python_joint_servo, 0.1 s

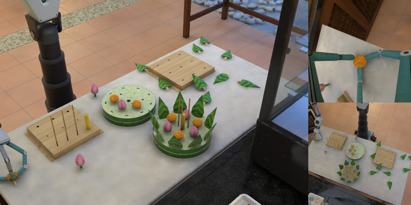R joints 69 78 -125 103 -7 -30 -69, 537 -483 -2, 63 -11 -77, -76 13 -64, 33, tips 0 -22 166, 20 12 167, -20 12 167. Torso joints 456. Base. Camera 1524 -712 1056, -58 52 -62, 67 74 -1
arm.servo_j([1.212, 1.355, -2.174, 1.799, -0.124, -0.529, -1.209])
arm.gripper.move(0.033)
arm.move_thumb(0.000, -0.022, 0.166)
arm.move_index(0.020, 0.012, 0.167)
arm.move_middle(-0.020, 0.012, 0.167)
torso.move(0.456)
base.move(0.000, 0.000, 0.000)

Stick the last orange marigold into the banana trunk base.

arm.servo_j([1.258, 1.390, -2.182, 1.852, -0.059, -0.546, -1.288])
arm.gripper.move(0.018)
arm.move_thumb(0.000, -0.017, 0.164)
arm.move_index(0.013, 0.008, 0.164)
arm.move_middle(-0.013, 0.008, 0.164)
